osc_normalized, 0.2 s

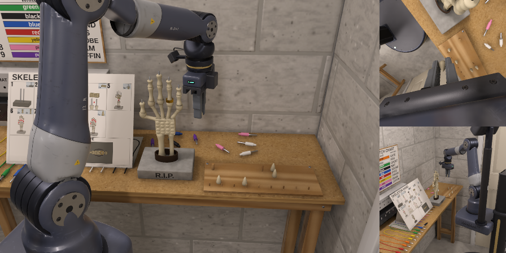R 456 -169 246, 0 -1 -100, 100 -6 0, 14. Base. Camera -329 -404 674, 82 28 -50, 31 -95 -1

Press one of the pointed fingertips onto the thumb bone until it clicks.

[-0.032, 0.268, 0.124, -0.002, 0.000, 0.095, 1.00, 0.000, 0.000, 0.000]
